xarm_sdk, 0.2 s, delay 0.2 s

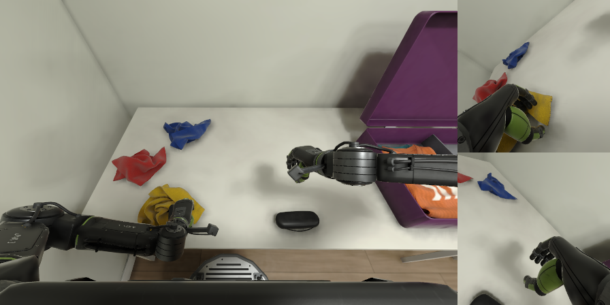R 383 -209 207, 2 -2 -100, 99 17 1, 34, tips 15 22 124, 21 71 125, 4 71 126, -12 71 122, -27 73 109. L 304 141 25, 8 1 -100, -99 -14 -8, 44, tips 15 -17 125, 21 -76 125, 4 -76 126, -12 -77 122, -27 -78 110. Base. Head 0 52. Camera 97 -1 675, 62 0 -79, 0 -100 0
right.set_servo_cartesian([382.9, -208.6, 206.8, 179.3, 1.0, 99.8])
right.set_gripper_position(302)
right.move_thumb(15.1, 21.9, 124.2)
right.move_index(20.9, 71.3, 125.5)
right.move_middle(4.2, 70.9, 125.6)
right.move_ring(-12.1, 71.5, 122.0)
right.move_little(-27.1, 73.2, 109.0)
left.set_servo_cartesian([303.9, 141.1, 25.1, -175.3, 0.0, -82.2])
left.set_gripper_position(389)
left.move_thumb(15.0, -17.3, 124.7)
left.move_index(21.0, -76.2, 125.4)
left.move_middle(4.2, -76.3, 125.6)
left.move_ring(-12.3, -76.6, 121.7)
left.move_little(-27.3, -78.3, 109.6)
base.move(0.0, 0.0, 0.0)
head.move(0.1, 51.9)

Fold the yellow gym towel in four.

right.set_servo_cartesian([382.5, -208.6, 206.9, 179.3, 1.1, 99.8])
right.set_gripper_position(301)
right.move_thumb(15.2, 22.6, 124.9)
right.move_middle(4.2, 71.1, 125.7)
right.move_little(-27.1, 73.4, 109.0)
left.set_servo_cartesian([303.3, 140.6, 12.7, -175.2, 0.1, -82.2])
left.set_gripper_position(392)
left.move_thumb(15.1, -17.1, 124.8)
left.move_index(20.9, -76.1, 126.1)
left.move_middle(4.3, -76.4, 125.6)
left.move_ring(-12.3, -76.7, 121.7)
left.move_little(-27.2, -78.5, 109.6)
base.move(-0.1, 0.1, 0.0)
head.move(-0.1, 52.0)
